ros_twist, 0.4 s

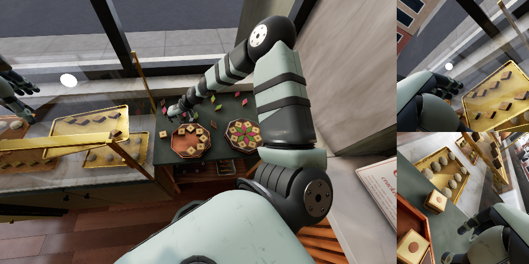R 521 -146 53, 3 -2 -100, 59 81 0, 19, tips 13 18 104, 13 62 105, 5 37 61, -8 34 55. L 471 167 393, 0 0 -100, -100 0 0, 81, tips 13 10 103, 18 -89 104, 3 -89 105, -11 -90 102. Base. Head -30 58. Camera 113 -34 616, 46 -26 -85, -50 -87 0

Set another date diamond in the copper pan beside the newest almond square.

right_twist: {linear: {x: 0.202, y: -0.002, z: 0.003}, angular: {x: 0.02, y: 0.01, z: -0.66}}
right_gripper: {position: 0.021}
right_thumb: {thumb_x: 0.000, thumb_y: -0.004, thumb_z: 0.000}
right_index: {index_x: 0.000, index_y: 0.003, index_z: 0.001}
right_middle: {middle_x: 0.000, middle_y: 0.000, middle_z: 0.000}
right_ring: {ring_x: 0.000, ring_y: 0.000, ring_z: 0.000}
left_twist: {linear: {x: 0.001, y: 0.000, z: 0.000}, angular: {x: 0.00, y: 0.00, z: 0.00}}
left_gripper: {position: 0.081}
left_thumb: {thumb_x: 0.000, thumb_y: 0.000, thumb_z: 0.000}
left_index: {index_x: 0.000, index_y: 0.000, index_z: 0.000}
left_middle: {middle_x: 0.000, middle_y: 0.000, middle_z: 0.000}
left_ring: {ring_x: 0.000, ring_y: 0.000, ring_z: 0.000}
cmd_vel: {linear: {x: 0.000, y: 0.000}, angular: {z: 0.000}}
head: {pan: 0.00, tilt: 0.00}
